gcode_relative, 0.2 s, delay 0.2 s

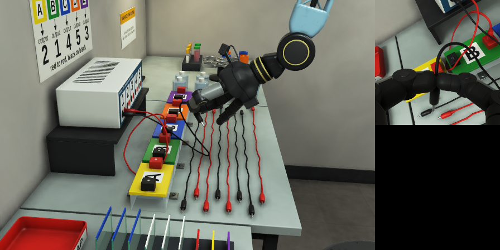R 586 420 208, 78 22 -58, -3 -92 -39, 0, tips 0 -13 156, 30 126 156, 0 8 158, -30 126 156. Base. Camera 214 1235 550, 39 -83 -39, -90 -44 2

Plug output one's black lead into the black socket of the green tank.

G91 G1 X27.1 Y3.1 Z-4.8 A-4.1 B-11.1 C2.2 S0.0
